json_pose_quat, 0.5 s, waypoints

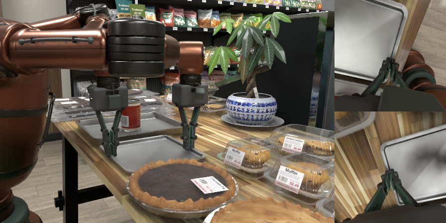R 583 -330 27, 0 1 -100, -100 0 0, 2. L 356 -270 25, 0 0 -100, -100 0 0, 2. Camera 79 -1080 319, 48 85 -21, 87 -49 1
{"right": {"position": [0.583, -0.330, 0.027], "rotation": [0.002, -0.707, 0.707, 0.003], "gripper": 0.002}, "left": {"position": [0.356, -0.270, 0.025], "rotation": [0.002, -0.708, 0.707, 0.000], "gripper": 0.002}}

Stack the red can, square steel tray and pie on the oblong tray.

{"right": {"position": [0.589, -0.302, 0.149], "rotation": [0.002, -0.706, 0.708, 0.002], "gripper": 0.000}, "left": {"position": [0.361, -0.243, 0.147], "rotation": [0.002, -0.708, 0.706, -0.001], "gripper": 0.000}}
